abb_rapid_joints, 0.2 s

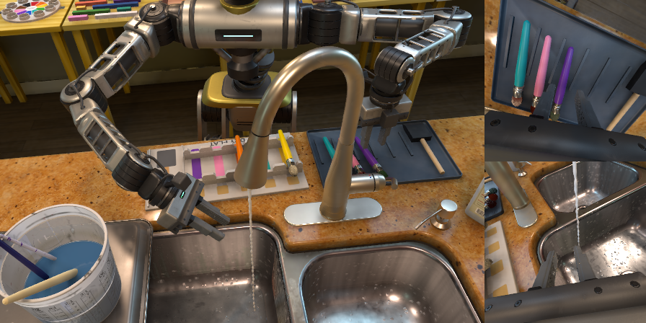R joints 76 29 -78 73 -65 51 -52, 568 -7 953, 15 78 -60, 99 -17 3, 30. L joints 101 86 -93 129 96 -96 61, 312 335 971, 0 0 -100, -31 95 0, 34. Torso joints 385. Base. Camera 1045 102 1626, -70 -8 -71, -8 100 -4
T_ROB_R: MoveAbsJ [75.9,29.2,-78.0,73.2,-65.3,51.2,-52.1], vmax, fine, tool0;
T_ROB_R: g_MoveTo 29.8;
T_ROB_L: MoveAbsJ [101.5,86.0,-92.7,128.9,96.4,-96.1,61.1], vmax, fine, tool0;
T_ROB_L: g_MoveTo 34.5;
Set_torso [385.1];
Set_base [0.0,0.0,0.0];

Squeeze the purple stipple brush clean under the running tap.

T_ROB_L: MoveAbsJ [100.8,86.1,-93.1,129.1,95.6,-95.3,61.1], vmax, fine, tool0;
Set_base [-0.1,0.0,0.0];
